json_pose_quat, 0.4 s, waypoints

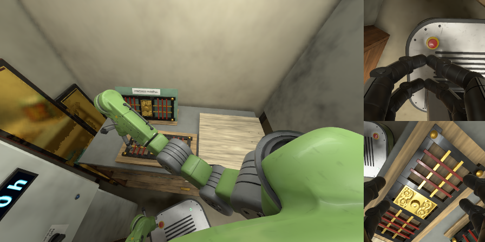R 514 88 950, 0 0 -100, 99 16 0, 100, tips 19 -58 146, 18 58 147, -18 57 146, -18 -58 147. L 159 158 492, 0 0 -100, 0 -100 0, 0, tips 18 9 146, 18 -4 146, -18 -6 146, -18 7 146. Base. Head -22 50. Camera 103 -28 1500, 59 -24 -77, -38 -92 0
{"right": {"position": [0.514, 0.088, 0.950], "rotation": [0.001, 0.648, 0.761, 0.001], "gripper": 0.100, "thumb": [0.019, -0.058, 0.146], "index": [0.018, 0.058, 0.147], "middle": [-0.018, 0.057, 0.146], "ring": [-0.018, -0.058, 0.147]}, "left": {"position": [0.159, 0.158, 0.492], "rotation": [0.000, 1.000, 0.000, -0.001], "gripper": 0.000, "thumb": [0.018, 0.009, 0.146], "index": [0.018, -0.004, 0.146], "middle": [-0.018, -0.006, 0.146], "ring": [-0.018, 0.007, 0.146]}, "base": [0.000, 0.000, 0.000], "head": [-0.391, 0.879]}

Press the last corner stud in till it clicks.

{"done": true}
